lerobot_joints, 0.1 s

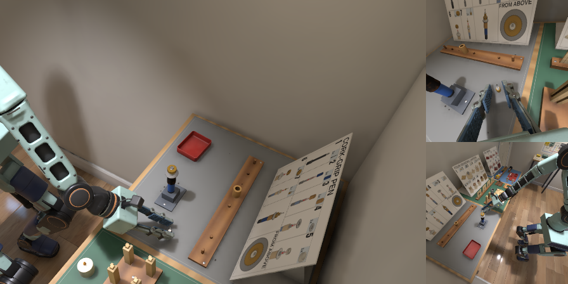R joints 13 35 1 115 111 27 39, 647 -4 35, 67 31 -68, 42 -91 0, 30. Torso joints 262. Base. Camera 828 -483 963, -12 66 -74, 95 29 11
{"j1.pos": 12.9, "j2.pos": 35.1, "j3.pos": 1.4, "j4.pos": 114.9, "j5.pos": 111.5, "j6.pos": 27.3, "j7.pos": 38.8, "grip.pos": 22, "t1.pos": 262.3, "forward.pos": 0.0, "left.pos": 0.0, "turn_left.pos": 0.0}

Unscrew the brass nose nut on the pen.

{"j1.pos": 13.9, "j2.pos": 31.2, "j3.pos": 2.9, "j4.pos": 115.0, "j5.pos": 101.8, "j6.pos": 24.3, "j7.pos": 49.7, "grip.pos": 28, "t1.pos": 262.4, "forward.pos": 0.1, "left.pos": 0.0, "turn_left.pos": 0.0}
